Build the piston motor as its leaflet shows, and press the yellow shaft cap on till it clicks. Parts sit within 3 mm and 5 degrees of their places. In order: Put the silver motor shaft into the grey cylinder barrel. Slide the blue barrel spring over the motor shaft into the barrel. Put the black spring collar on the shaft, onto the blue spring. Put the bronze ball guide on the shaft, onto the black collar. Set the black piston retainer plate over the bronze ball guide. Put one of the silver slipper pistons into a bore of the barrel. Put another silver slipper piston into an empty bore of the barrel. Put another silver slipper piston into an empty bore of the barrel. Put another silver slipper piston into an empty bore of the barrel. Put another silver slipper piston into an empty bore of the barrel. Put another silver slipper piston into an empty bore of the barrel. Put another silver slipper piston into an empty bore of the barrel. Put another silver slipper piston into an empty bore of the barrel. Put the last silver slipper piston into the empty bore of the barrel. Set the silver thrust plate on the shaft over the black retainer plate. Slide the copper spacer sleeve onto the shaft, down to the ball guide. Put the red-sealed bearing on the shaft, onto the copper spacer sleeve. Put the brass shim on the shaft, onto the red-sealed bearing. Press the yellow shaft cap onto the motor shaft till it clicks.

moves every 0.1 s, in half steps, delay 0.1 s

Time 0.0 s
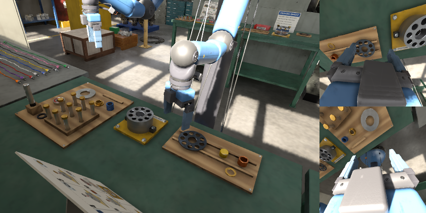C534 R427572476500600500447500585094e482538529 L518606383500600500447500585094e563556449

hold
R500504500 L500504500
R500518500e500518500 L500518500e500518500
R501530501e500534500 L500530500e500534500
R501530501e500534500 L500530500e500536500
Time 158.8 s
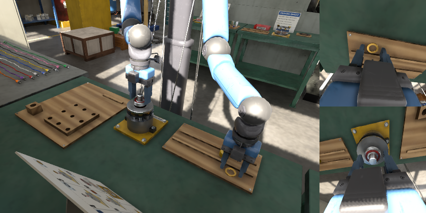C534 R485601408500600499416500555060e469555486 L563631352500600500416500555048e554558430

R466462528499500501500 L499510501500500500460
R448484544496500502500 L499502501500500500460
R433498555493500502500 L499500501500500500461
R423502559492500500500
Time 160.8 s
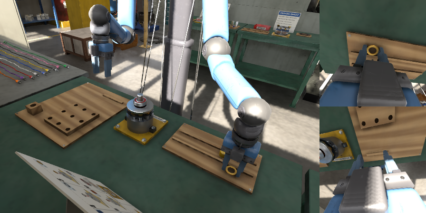C534 R441595444497599486416505554060e456571523 L563630352500600500416500555034e554558431

L441450540497500503500
L425454551497500503500
L420460557497500503500
L417462557499500504500
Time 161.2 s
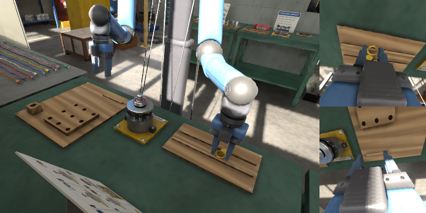C534 R441595444497599486416505554060e456571523 L551619360499600498416501555034e550564442

L417464557499500504500
L417466557497500503500
L417466557496500504500
L417464557
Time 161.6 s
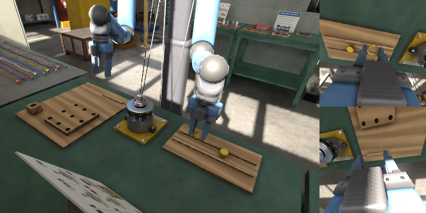C534 R441595444497599486416505554060e456571523 L534611373497600495416500555034e546568453

L416464558499500504500
L416464558499500504500
L417464557497500506500
L418464555496500504500
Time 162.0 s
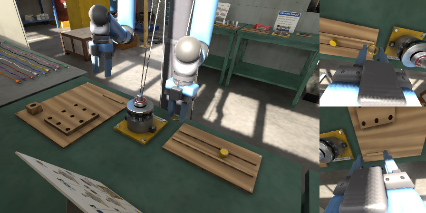C534 R441595444497599486416505554060e456571523 L518604384495600493416499555034e543570462

L416464555496500504500
L416466555496500504500
L418474555497500506500
L422484551497500506500
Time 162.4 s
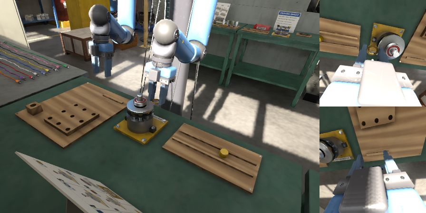C534 R441595444497599486416505554060e456571523 L500596396492599489416499555034e541571466

L441496540
L463502525
L482504511503500500500
hold
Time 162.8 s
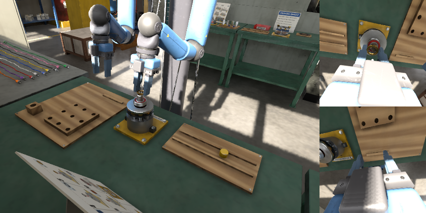C534 R440595444497599486416505554060e456571523 L485594407490599488416498555034e540571468

hold
hold
L499504501
L499510501503502497500
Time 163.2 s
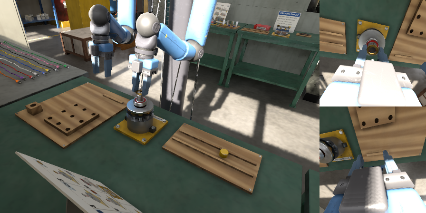C534 R441595444497599486416505554060e456571523 L485594407490599489416497554034e539571467

L500516500504502496500
L500520500505500494500
L500522500507500493500
L500522500508500494500
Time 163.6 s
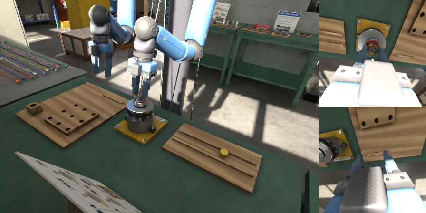C534 R440595444497599486416505554060e456571523 L484597407493599492416498555034e538570467

L500518500
L500512500503500497500
hold
hold
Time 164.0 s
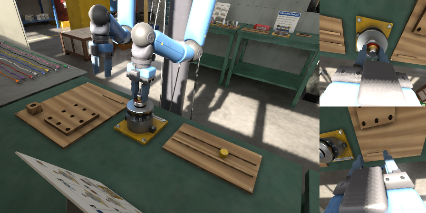C534 R440595444497599486416505554060e456571523 L484601407496600496416499555034e537570465

hold
L501500501500500500510
hold
L500500500
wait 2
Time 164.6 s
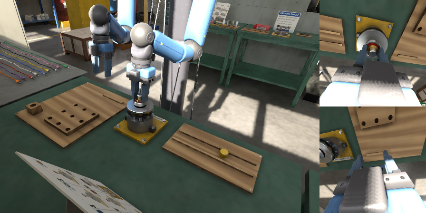C534 R441595444497599486416505554060e456571523 L484601407497600496416499555040e537570465

hold
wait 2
L499486499496500504500
L500470497492500509500
L505462494489500509500
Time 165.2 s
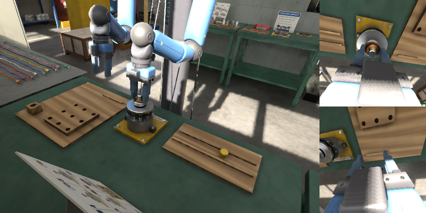C534 R440595444497599486416505554060e456571523 L484601407496600496416499555044e537570466

L515464490489500509500
L536478482493500504500
L558496473497500500500
L577514465500498497500
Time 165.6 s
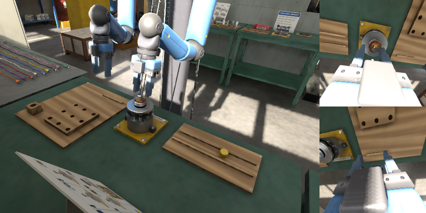C534 R440595444497599486416505554060e456571523 L488593405490599488417498555044e540571467

L586526460504498496497
L589534463505500494500
L589538463505500494500
L586540463
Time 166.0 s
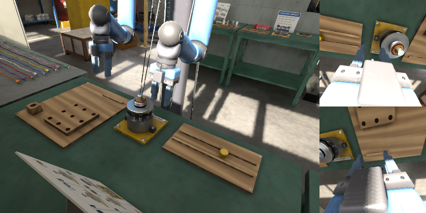C534 R441595444497599486416505554060e456571523 L506598396492599490416499555041e544571468

L586538460499500499500
L586538460
L585538459496500499500
L585538459494500500500
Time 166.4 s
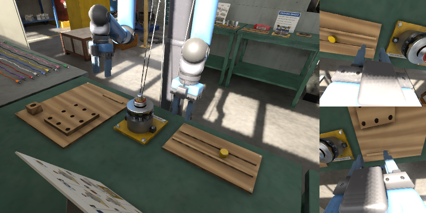C534 R440595444497599486416505554060e456571523 L525607387493599491416499555041e546571467

L588538459496500502500
L585538459496500502500
L585540459494500500500
L584538460494500500500
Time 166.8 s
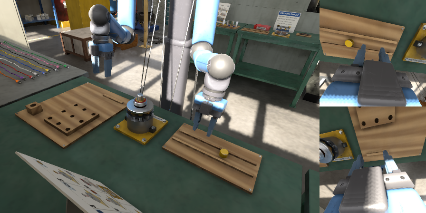C534 R441595444497599486416505554060e456571523 L544616378491599488416499555041e549571464

L577536462496500502500
L556528473
L535518483
L515508492
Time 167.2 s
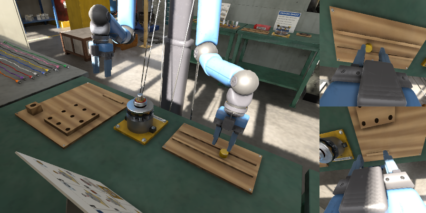C534 R441595444497599486416505554060e456571523 L560623370490598486416499555041e552569457

hold
hold
hold
L500508500
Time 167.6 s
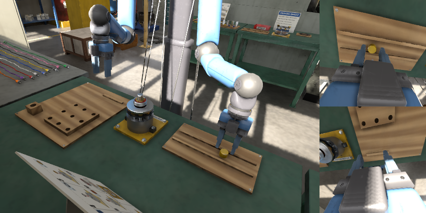C534 R440595444497599486416505554060e456571523 L562625369490598486416500555041e553569456

L500516500
L500522500
L500524500
L500522500
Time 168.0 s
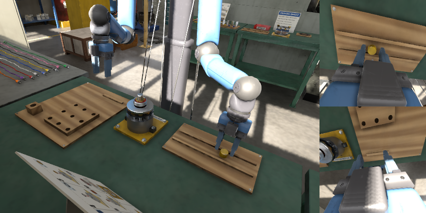C534 R441595444497599486416505554060e456571523 L562628369490598486416500555041e553569456

L499516499
L500508500
L500502500
hold
